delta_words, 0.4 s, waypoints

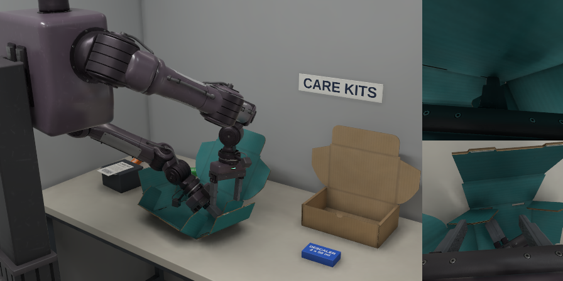R 23 734 1535, -11 99 -9, -78 -15 -61, 84. L 14 814 1552, 67 67 -33, 45 -1 89, 0. Base. Camera 832, -1 33 94, 100 3 0

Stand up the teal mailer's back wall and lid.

R left 28 down 15 near 24 tipnear 6 tipleft 7 close 1 L left 9 down 15 tipaway 1 tipleft 3 open 1 B500500500
